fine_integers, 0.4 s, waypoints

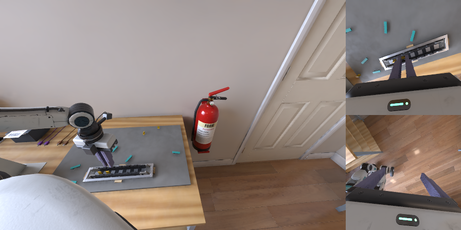R 341 -378 293, 0 0 -100, 0 -100 0, 128. L 251 433 76, 0 1 -100, 40 -91 -1, 13. Base. Head 31 37. Camera 144 45 557, 68 42 -60, 52 -85 0
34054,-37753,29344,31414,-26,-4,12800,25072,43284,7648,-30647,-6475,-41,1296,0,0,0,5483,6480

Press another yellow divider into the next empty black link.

34073,-37750,29387,31416,-26,6,12800,25212,40907,6609,-29977,-9540,-53,0,-5,1,0,5475,6483
